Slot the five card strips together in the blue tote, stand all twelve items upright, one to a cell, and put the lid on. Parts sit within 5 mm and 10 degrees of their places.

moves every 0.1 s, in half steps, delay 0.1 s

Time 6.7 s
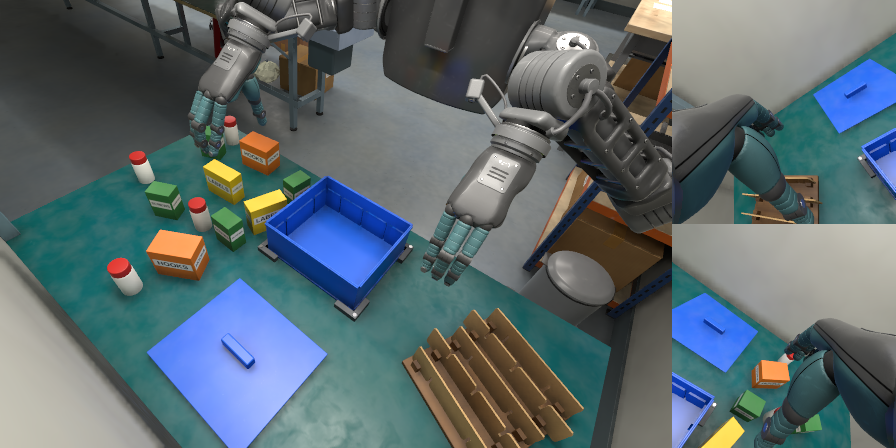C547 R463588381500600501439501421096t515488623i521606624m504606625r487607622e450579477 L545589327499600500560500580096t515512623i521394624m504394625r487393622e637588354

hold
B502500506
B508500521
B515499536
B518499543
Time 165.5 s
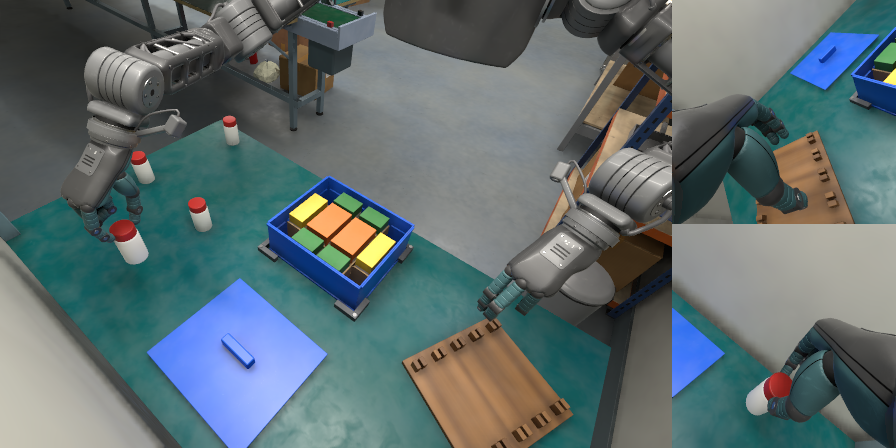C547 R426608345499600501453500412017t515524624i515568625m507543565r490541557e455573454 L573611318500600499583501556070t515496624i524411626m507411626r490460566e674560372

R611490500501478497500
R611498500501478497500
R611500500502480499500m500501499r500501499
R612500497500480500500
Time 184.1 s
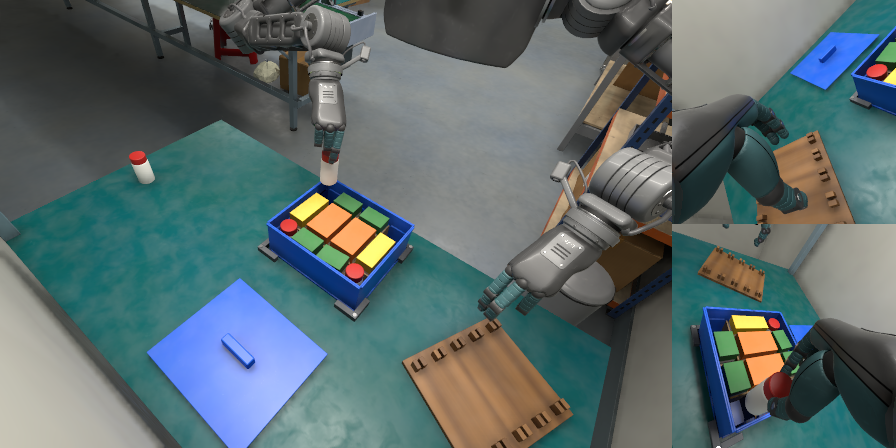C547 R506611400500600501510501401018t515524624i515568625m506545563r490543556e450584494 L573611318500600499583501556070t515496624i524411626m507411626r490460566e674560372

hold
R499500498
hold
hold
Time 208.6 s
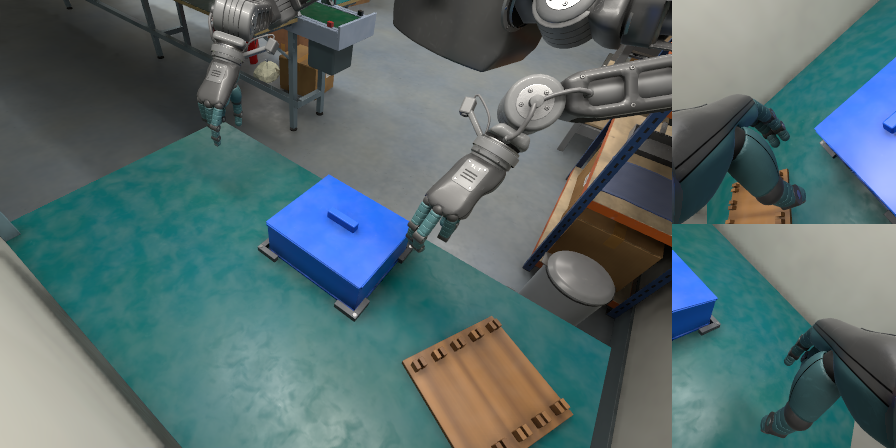C547 R448613419500600501463501407047t515504624i515589625m506543574r490540566e465582530 L545602342500600498576501565060t515491624i524416625m507416626r490460566e650522351

hold
hold
hold
hold
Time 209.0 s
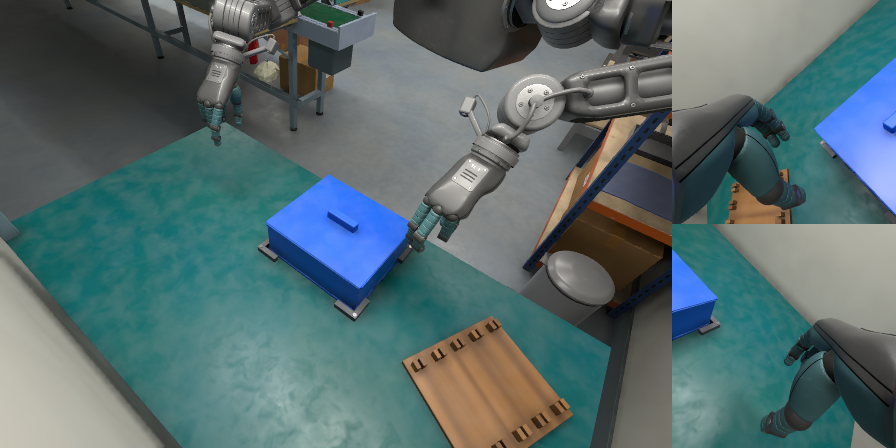C547 R448613419500600501463501407047t515504624i515589625m506543574r490540566e465582530 L545602342500600498576501565060t515491624i524416625m507416626r490460566e650522351

done
